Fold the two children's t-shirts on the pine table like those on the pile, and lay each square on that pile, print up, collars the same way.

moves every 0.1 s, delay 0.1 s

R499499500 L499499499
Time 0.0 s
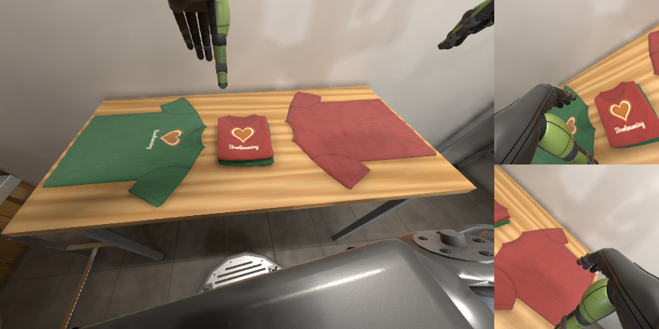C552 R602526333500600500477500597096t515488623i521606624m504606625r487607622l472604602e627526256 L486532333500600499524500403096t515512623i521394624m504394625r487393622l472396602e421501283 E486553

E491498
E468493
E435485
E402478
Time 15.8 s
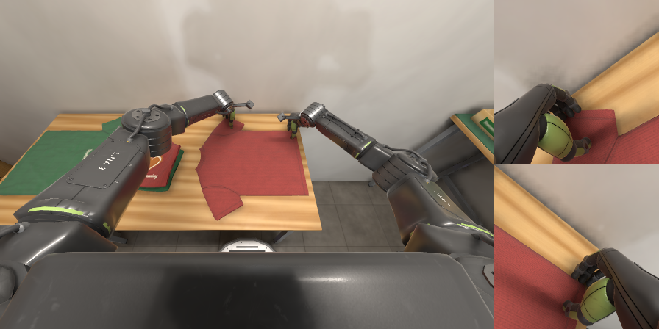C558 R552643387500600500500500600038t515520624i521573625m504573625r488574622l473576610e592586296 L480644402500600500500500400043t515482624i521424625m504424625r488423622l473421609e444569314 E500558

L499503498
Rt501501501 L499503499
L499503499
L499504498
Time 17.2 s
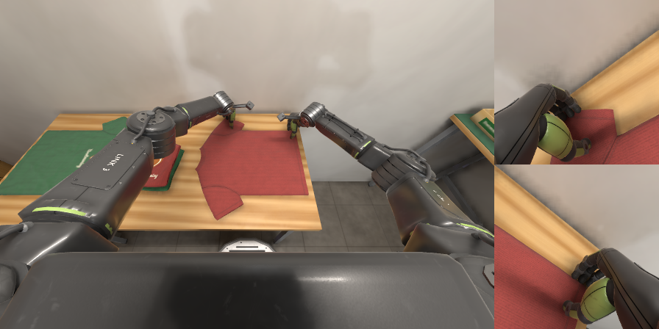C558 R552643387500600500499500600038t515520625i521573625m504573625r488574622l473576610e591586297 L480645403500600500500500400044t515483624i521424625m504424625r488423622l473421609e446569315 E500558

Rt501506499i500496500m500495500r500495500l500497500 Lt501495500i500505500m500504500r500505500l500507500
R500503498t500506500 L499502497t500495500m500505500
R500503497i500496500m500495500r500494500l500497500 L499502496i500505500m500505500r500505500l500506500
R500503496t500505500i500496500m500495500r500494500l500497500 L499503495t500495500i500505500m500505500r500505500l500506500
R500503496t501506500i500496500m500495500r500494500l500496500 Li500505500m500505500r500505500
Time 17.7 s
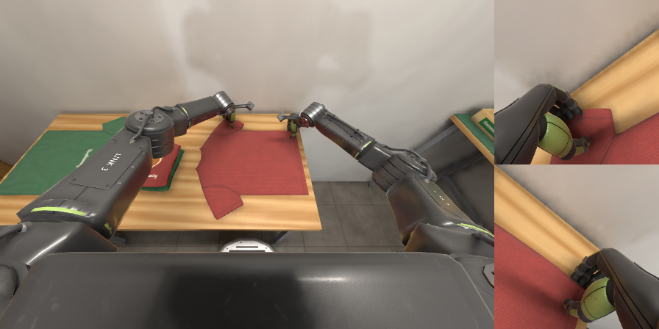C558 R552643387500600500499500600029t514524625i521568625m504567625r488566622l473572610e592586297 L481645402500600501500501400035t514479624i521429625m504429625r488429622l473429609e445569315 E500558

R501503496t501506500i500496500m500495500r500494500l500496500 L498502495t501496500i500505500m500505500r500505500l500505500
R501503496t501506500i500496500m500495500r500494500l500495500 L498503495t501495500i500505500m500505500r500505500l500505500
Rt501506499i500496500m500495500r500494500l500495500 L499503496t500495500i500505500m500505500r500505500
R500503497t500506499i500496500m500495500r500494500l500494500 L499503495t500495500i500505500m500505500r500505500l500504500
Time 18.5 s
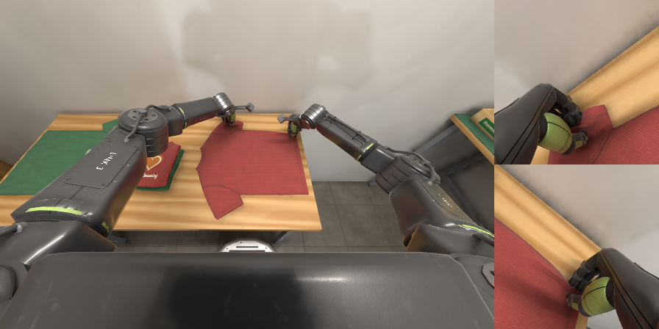C558 R552643385500600500499500600008t515533625i521557625m504555626r487551622l472559610e593587296 L480645400500600501500501400013t515469625i521441626m504442625r488442622l472441609e441568315 E500558

R500503496t500507500i500495500m500494500l500494499 L499503495t500494500i500506500m500505500r500506500l500504500
Rt500507499i500494499m500494499l500494499 L499503496t500493500i500506500m500505500r500506500l500504500
Rt500503499i500494499m500495499r500499500l500494500 L499504496t500493500i500506500m500505500r500506500l500504500
Ri500494499 L498503496t500492499i500506499m500505500r500505500l500504500
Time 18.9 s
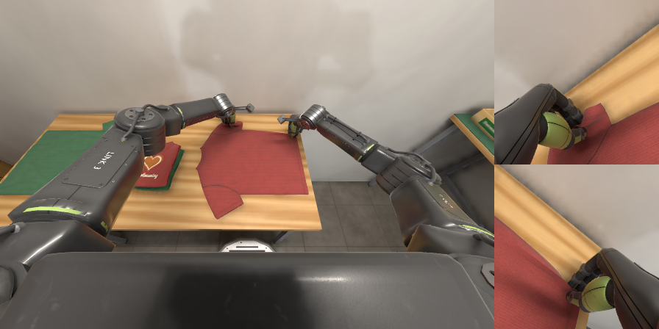C558 R552643384500600500500500600001t515536625i521552626m504551627r487547621l472551609e594587295 L481644399500600501500501400001t514464625i521447626m504448625r487450622l472446609e440568315 E500558

Ri500494499 L498503496t501491499i500506498m500505500l501505500
R500503497t501514496i499495498m501496498 Li500504499m500501499
Rt502525491i498490495m501493496 Lt502482493i499510496m500504497
Rt504534484i498485492m501490494 Lt503471487i498516493m501507495l500501500
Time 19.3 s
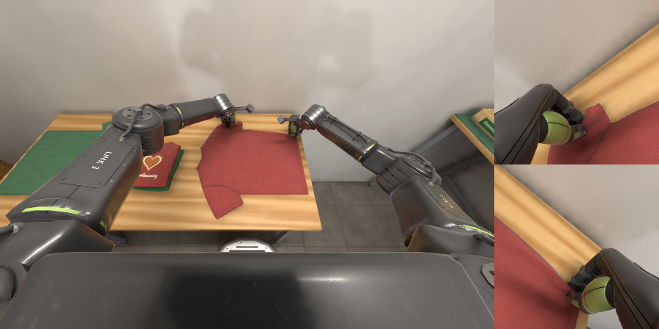C558 R552643384500600500499500600000t515537625i521551626m504550626r487547621l472549609e594587295 L481644399500600501500501400000t514462626i521448626m504449626r487453622l473451609e439567315 E500558

Rt504533484 Lt504466483i498520491m501510495
Rt504532485 Lt505466484
hold
hold
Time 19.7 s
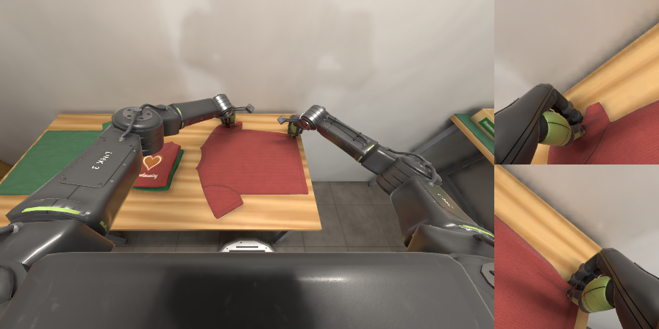C558 R552643384500600500500500600000t516539624i523553626m504550626r487547621l472549609e594587295 L480644399500600501500501400000t514461625i521448626m504449625r487453622l472451609e439567315 E500558

R500501499 L499500497
R500500498501500500500 L499496496501500500500
R500498498502500500500 L499490496502500500500
R500495497503501500500 L499485495502500500500
R500492496504501501500 L499481492503500500500
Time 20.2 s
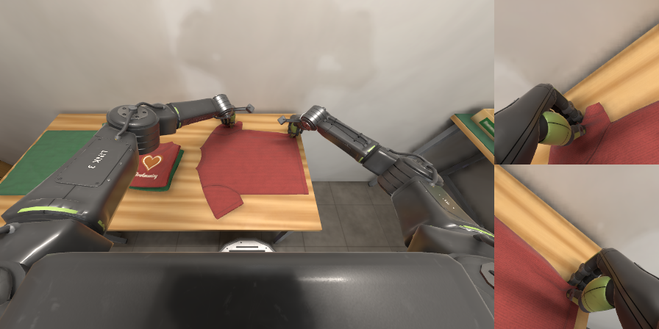C558 R552643383500600502500498600000t516539624i523553626m504550626r487547621l472549609e595587293 L480642397500600502500502400000t514461625i521448626m504449625r487453622l472451609e436564315 E500558

R500491495504500501500 L499480491504500500500
R500492495504500500500 L499481490503500500500
R499493495504500500500 L499483490503500500500
R499494495504500500500 L499486489504500500500
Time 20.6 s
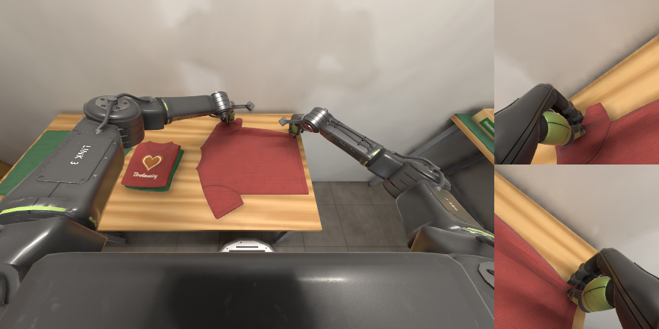C558 R552640382500600508500492600000t516540624i523553626m504550626r487547621l472549609e598587291 L481635394500600507500507400000t514461625i521448626m504449625r488453622l472451609e429559315 E500558

R499494495504500500500 L499487488504500500500
R499494494505500500500 L499488487504500500500
R500494494505500500500 L499488486505500500500
R500495493504500500500 L500489484505500500500
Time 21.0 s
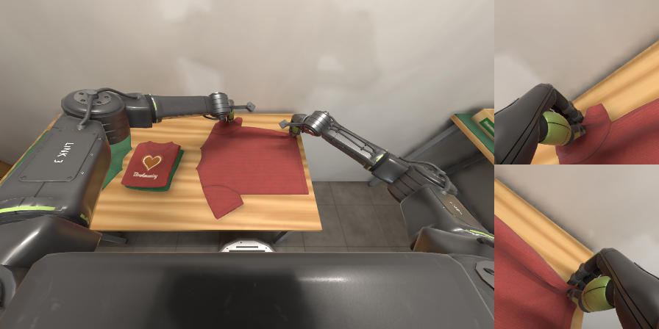C558 R552638380500599514500486599000t516540624i523553626m504550626r487547621l472549609e601588288 L480629390500599514500514401000t514461625i521448626m504449625r488453622l472451609e423556314 E500558

R500495493504500500500 L500489483504500500500
R499496493505500500500 L499491482504500500500
R500496493505500500500 L499492482504500500500
R500497493504500500500 L499494483504500500500
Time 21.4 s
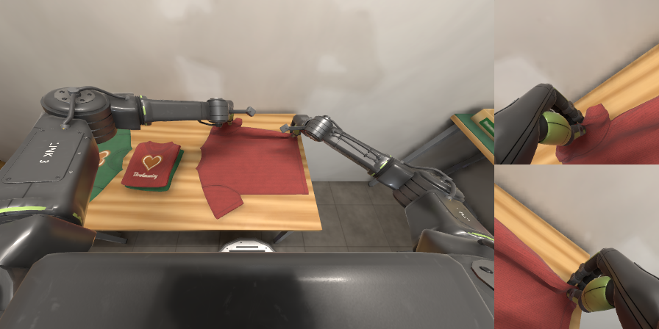C558 R552636378500598521500479598000t516540624i523553626m504550626r487547621l472549609e603589284 L480625383500598520500520402000t514461625i521448626m504449626r488453622l472451609e417555312 E500558

R499497494503500500500 L499495485503500500500
R499499495502500500500 L500497487502500500500
R500499496502500500500 L500497491502500500500
L500498495
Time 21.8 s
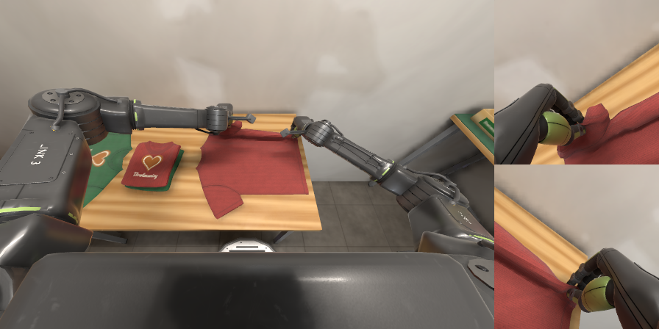C558 R552636376500597525500475597000t516540624i523553626m504550626r487547621l472549609e604590283 L480624378500597524501524403000t514461625i521448626m504449626r488453622l472451609e415554311 E500558

L499499498
hold
R499499499
hold
hold
L500499499
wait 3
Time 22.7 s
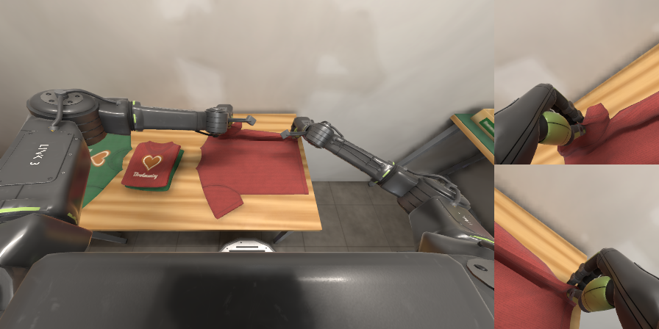C558 R552636376500597526500474597000t516540624i523553626m504550626r487547621l472549609e604590282 L480624377500597525500525403000t514461625i521448626m504449626r488453622l472451609e415555311 E500558

R500498498501501500500 L499499496501500500500
R500498496502501500500 L499499492502500500500
R500498494503500500500 L498500488503500500500
R500498492504500500500 L498500485504500500500
R500498491504500499500 L498501482504500500500
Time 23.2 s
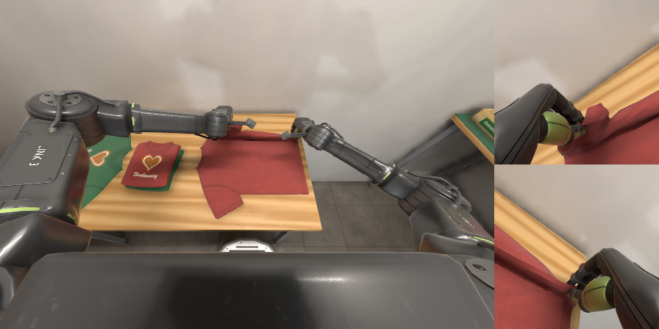C558 R553635374500596529500471596000t516540624i523553626m504550626r487547621l472549609e605591280 L480624374500596529500529404000t514461625i521448626m504449626r488453622l472451609e413556310 E500558

R500499491504500499500 L499502480505500500500e496502498
R500499491505500500500 L500503479505501499500e508480505
R500499491505500500500 L500503480505501499500e529451513
R501499491505500500500 L499504480505500500500e547442515
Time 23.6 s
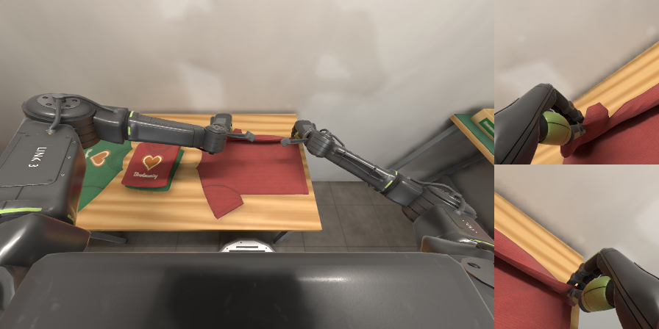C558 R553635372500594534500466594000t516540624i523553626m504550626r487547621l472549609e607593277 L480625367501594535500535406000t514460625i521448626m504449626r488453622l472451609e413553311 E500558

R502499491505500500500 L497503482505499501500e553450510
R501500491505500500500e504504493 L497504483504499501500e544471505
R500500492505500500500e503502493 L497503488e525489502
R499499495 L498501494
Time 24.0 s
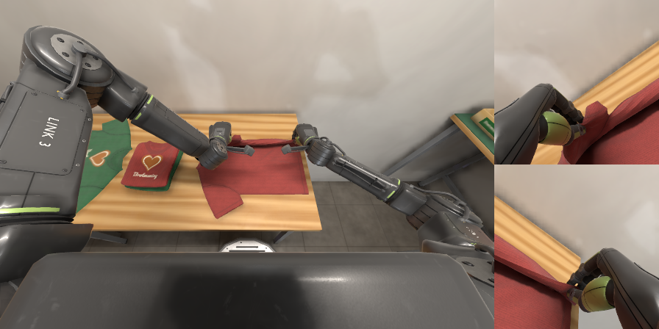C558 R553635368500591541500459591000t516540624i523553626m504550626r487547621l472549609e608594273 L479626360500591542500542409000t514460625i521448626m504449626r488453622l472451609e432533315 E500558

L498500498500499500500
hold
R499499499
L500499499
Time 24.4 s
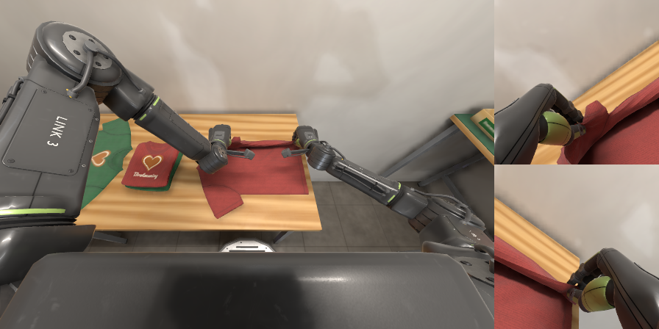C558 R553636368500590543500457590000t516540624i523553626m504550626r487547621l472549609e609594272 L479627358500591542500542409000t514460625i521448626m504449626r488453622l472451609e434533315 E500558

hold
hold
R499498499
R499498499501500500500 L499500498
R500499498 L499500496500498500500e497506501
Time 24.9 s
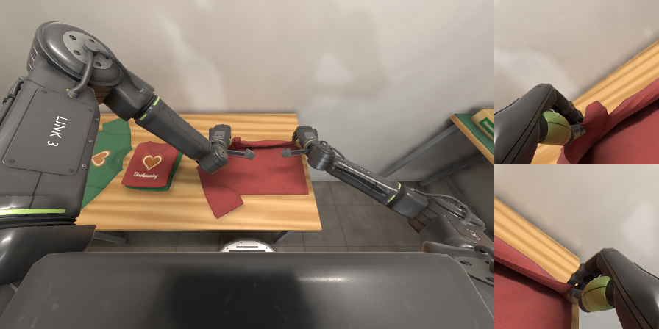C558 R553636367500590543500457590000t516540624i523553626m504550626r487547621l472549609e609595271 L479627358500591542500542409000t514460625i521448626m504449626r488453622l472451609e434533315 E500558

R500500496502500500500 L499502494500497500500e496510501
R500501495503500500500 L498504492501495500500e497512502
R500502494503500500500 L498505489501494500500e498515502
R500500494504500500500 L498505489501494500500e500516502
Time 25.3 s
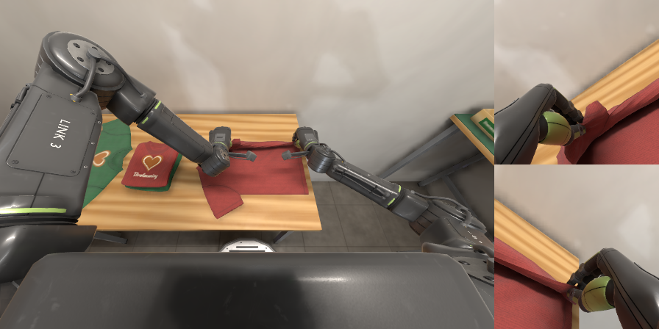C558 R553636366500589546500454589000t516540624i523553626m504550626r487547621l472549609e609595270 L479629356498590543504543410000t514460625i521448626m504449626r488453622l472451609e433537316 E500558

R500503493504500500500 L498507489501494500500e499520501
R500502494504500500500 L498506490501493500500e500519501
R500503494503500500500 L498508489500493500500e501519501
R500499496504500500500e499500497 L499506491501494500500e502519501
